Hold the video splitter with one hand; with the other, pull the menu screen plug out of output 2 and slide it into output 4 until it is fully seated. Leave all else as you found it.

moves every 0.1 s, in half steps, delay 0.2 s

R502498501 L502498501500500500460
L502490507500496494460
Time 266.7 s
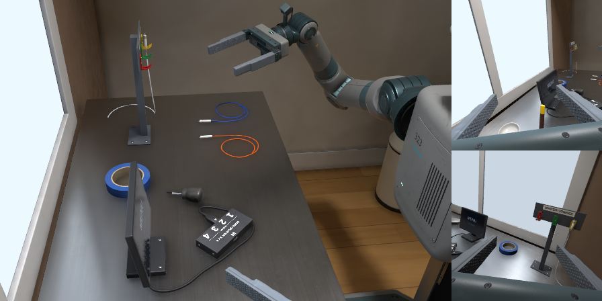C536 R499630531415516450449496586128e603684592 L491629341429514569570498572128e600677282

L502476515498490483460
L505460536497482472500
L508452558497478464500
L510458579498474460500
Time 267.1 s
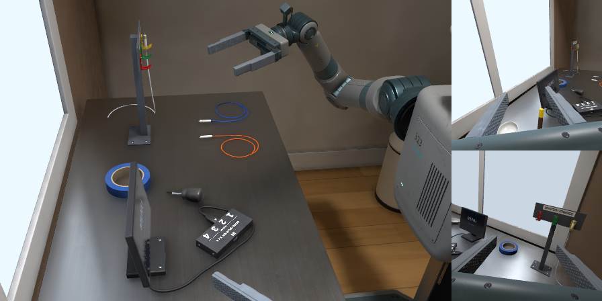C536 R499630531415517450449496586128e603684592 L491627343428518567567495574073e600674281

L511472592498470460500
L511488600498468460500
L512502603498466462500
L512514603500466463500
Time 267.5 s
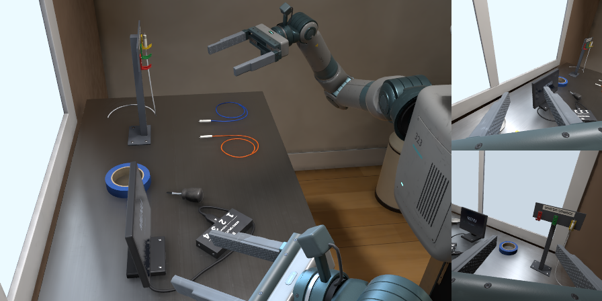C536 R499630531415517450449496586128e603684592 L492621356425536556553482583074e590659280

L512524603499464465500
L513530601499464465500
L513536599497462466500
L516542597496462468500e389428593
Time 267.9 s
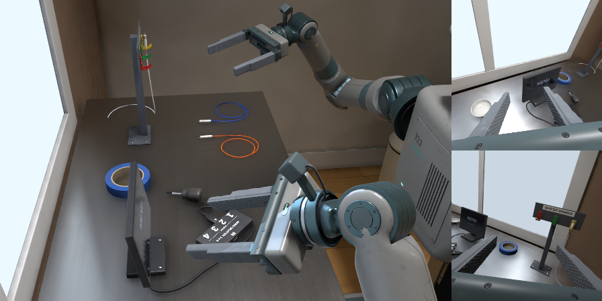C536 R499630531415517450449496586128e603684592 L494624374425553540530474592074e571648288

L516546595496460470500e409408588
L517550593497460470500e431384583
L518554589497458472500e443374584
L516556587497458472500e448374594
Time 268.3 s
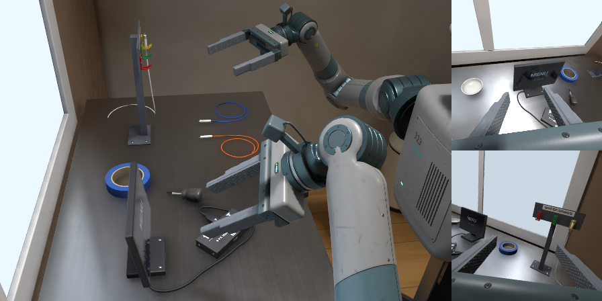C536 R499630532415517450449496586128e603684592 L496632390430567522504473596074e552636303

L517560585495456474500e454372606
L517564583494456476500e459378615
L518568581493456478500e467382626
L517570575493456480500e469404634
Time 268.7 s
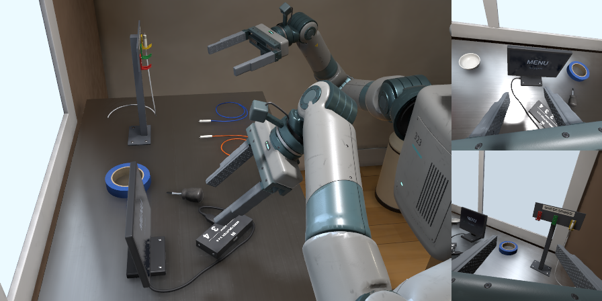C536 R499630532415517450449496586128e603684592 L498642405438578504476477594074e543615319

L516572572493454480500e471422641
L517576569491454481500e468452647
L518580567490454483500e473464650
L516580558489456487500e473488640
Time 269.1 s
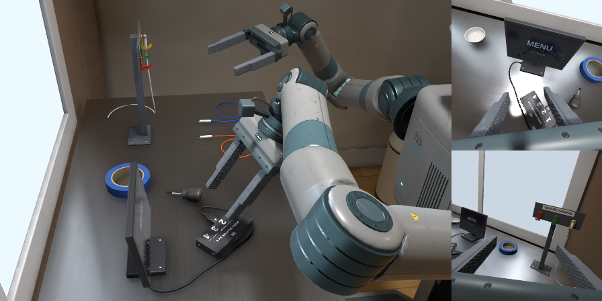C536 R499630532415517450449496586128e603684592 L500654419449585485450485585074e537597341

L514576549489460489500e478502624
L513566537490466491500e487500606
L510552523491472494500e493498583
L509532513495480497500
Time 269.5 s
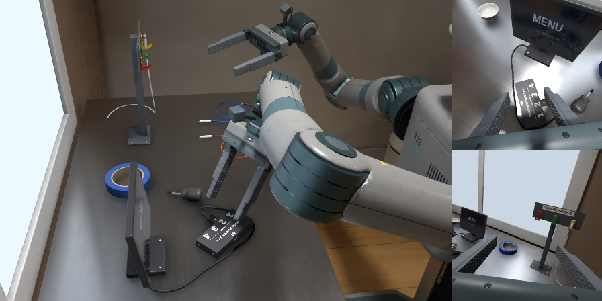C536 R499630532415517450449496586128e603684593 L502668428463587467429496570074e533593364

L507516506
hold
hold
hold
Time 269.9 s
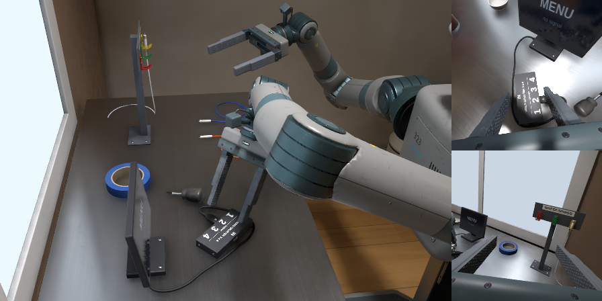C536 R499630532415516450449496586128e603684592 L503673431469586461422500562074e532593375

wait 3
L503496497
hold
L503496497
hold
hold
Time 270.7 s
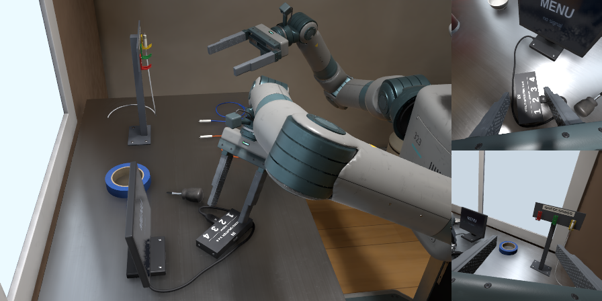C536 R499630532415516450449496586128e603684592 L504673431469587461422500562074e532593375

L498520493
L495542488
L491560481
L489560479
L488552482
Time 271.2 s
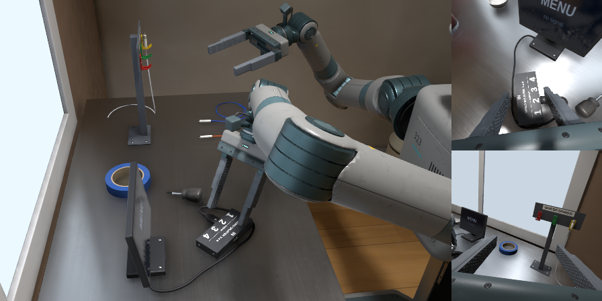C536 R499630532415516450449496586128e603684592 L503676430469586461422500562074e531595375

L491538485
L496522491
hold
hold
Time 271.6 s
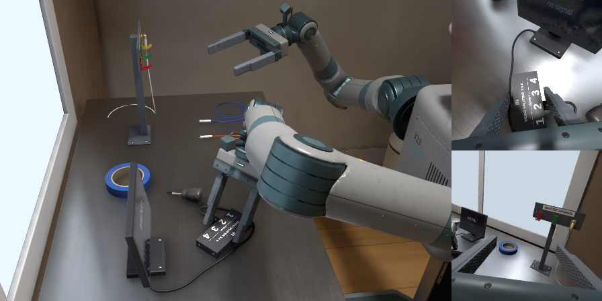C536 R499630532415516450449496586128e603684592 L501685427469586461422500562074e529600373

hold
R506502479510494494460 L502498499500500500460
R508506454520486489460 L502498499500500500460
R511510426527478482460 L502498499500498500460
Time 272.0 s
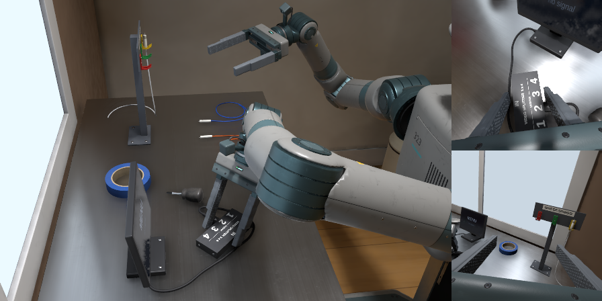C536 R499630532415516450449496586128e603684592 L501687427469587461422500562074e529601373

R514514407532474481460 L502498499500500500490
R515520396534472480460 L502498499500508500490
R518524393534470480473 L502498499502520501490
R518528393533468478500 L503498497502530501500
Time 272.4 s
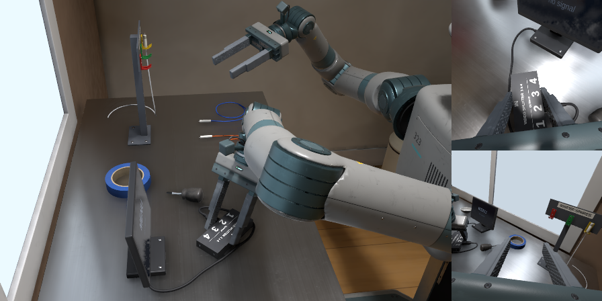C536 R500632522422530445440490579054e600670598 L501687427469587460421500562060e529601373

R520532394533466478500 L503498495502538501500
R519534395530464479500 L505498495500542500500
R519536395528464479500e455286465 L505498495500544500500
R519538397528464480500 L505498495500544500500
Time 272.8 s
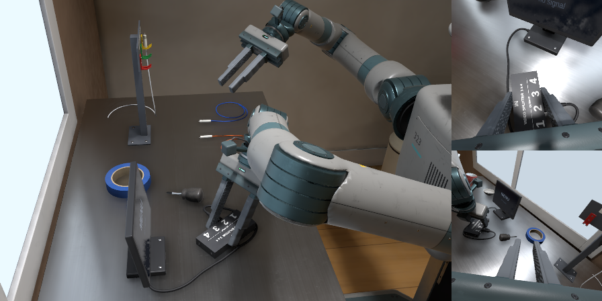C536 R503637504437550440425484565027e595639602 L501687427464587466431500572060e529601369

R519538397526462480500 L505498497500544500500e509494459
R519542397526460480500 L505498497500544500500
R518542399524460479500 L507498498500544500500
R520546402522460479500 L507498496500544500500
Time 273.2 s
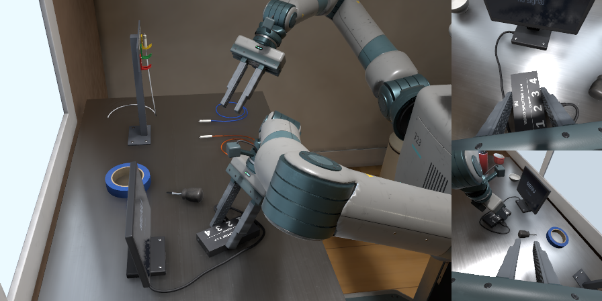C536 R505643488457567439412484545027e587605595 L501687426456587476452500587060e530600362

R520548402520460478500 L509498498502544501500
R519552404517462482500 L509498498502544501500
R518554408512468485500 L509498498500544500500e512504447
R515558411509476488500 L507498498500538500500e512502454
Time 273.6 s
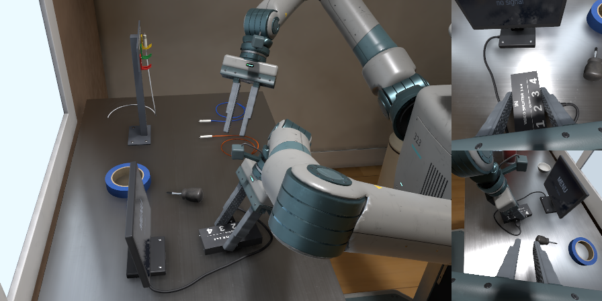C536 R508651471480579442403491522027e570586579 L502687426452587488475500597060e532600354

R514560417506484491500 L507498498500530500500
R511562426503488495500 L504498499502518501500
R510558439501492496500
R508548454
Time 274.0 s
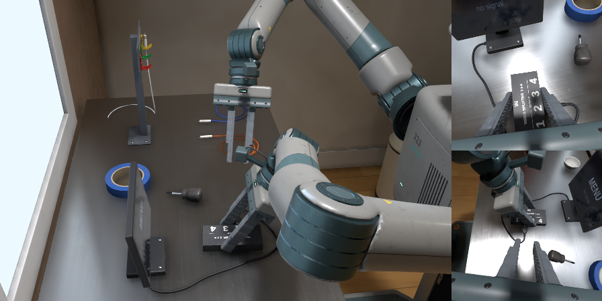C536 R510661456496584446400498506027e553581564 L503687426450587499498500600060e534600347

R506538469e465510468
R503522482e478508482 L502498499
Re487508493
hold
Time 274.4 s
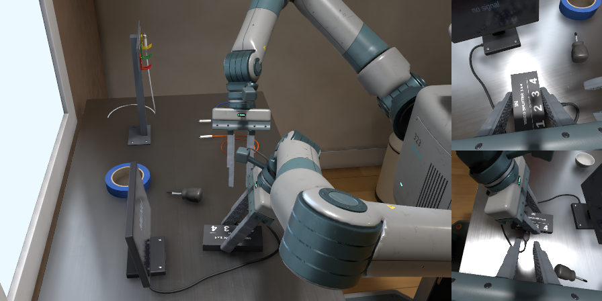C536 R511670448499585447400500502027e545580555 L503687426450587501501500600060e534600345

hold
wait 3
R505498497
hold
hold
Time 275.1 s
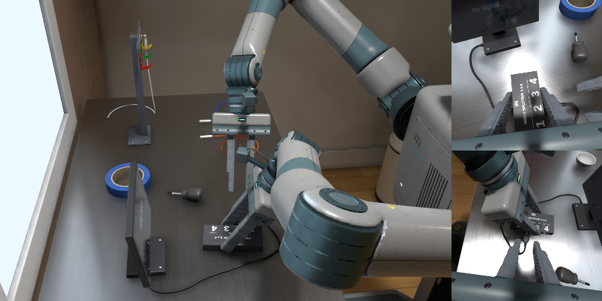C536 R511671447499585447400500502027e544581554 L503687426450587501501500600060e534600345

R502496499
hold
hold
hold
R502516492
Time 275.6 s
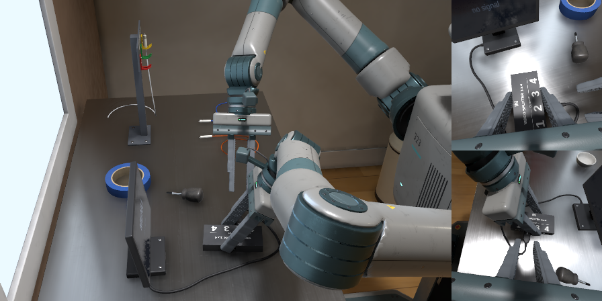C536 R511671447499585447400500502027e544581554 L503687426450587501501500600060e534600345

R502532486
R501550480502498501500
R500554475
R501558471
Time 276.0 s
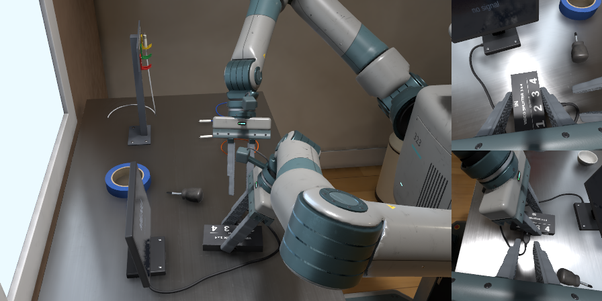C536 R511674446499585447400500502027e543581553 L503687426450587501501500600060e534600345

R502556469
R501548473e462520463
R502536478e469524475
R502520486e480518489
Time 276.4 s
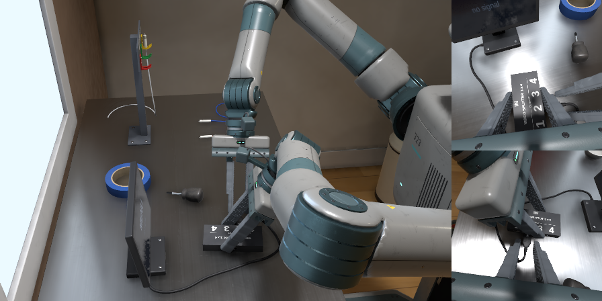C536 R511684441499585447400500501027e537582546 L503687426450587501501500600060e534600345

Re489512493
hold
R502500499500498500500
hold
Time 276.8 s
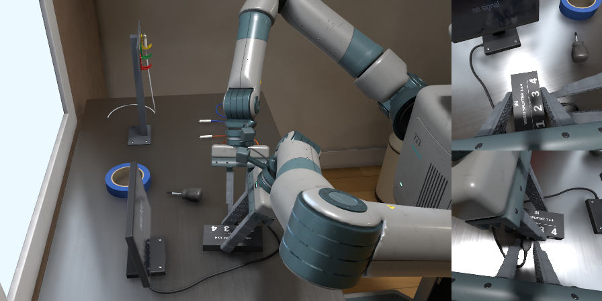C536 R511688439499585447400500501027e533584542 L503687426450587501501500600060e534600345

hold
hold
R502498499499500502473
hold
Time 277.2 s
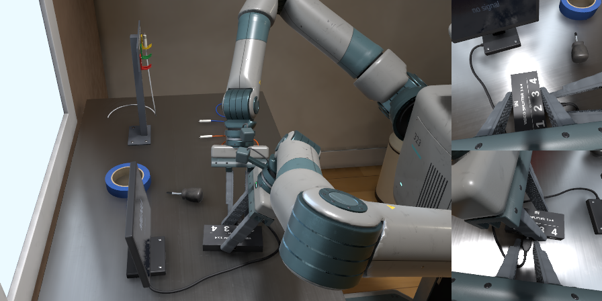C536 R511688439500585447400500501027e533585543 L503687426450587501501500600060e534600345

hold
R502498501
R501498504 L502498499498500499500
R502498509502502501500
R502498515 L502498499496500501500
